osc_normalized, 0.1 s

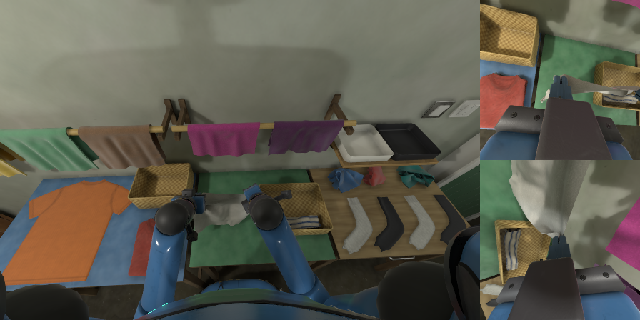R 420 -63 1084, 64 6 -77, 68 42 60, 2. L 420 131 1083, 64 -7 -77, -5 -100 6, 2. Base. Head -3 52. Camera 106 -4 1684, 62 -3 -78, -5 -100 0

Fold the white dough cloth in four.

[0.000, 0.000, 0.000, 0.000, 0.000, 0.000, 1.00, 0.000, 0.000, 0.000, 0.000, 0.000, 0.000, 1.00, 0.000, 0.000, 0.000, 0.000, 0.000]
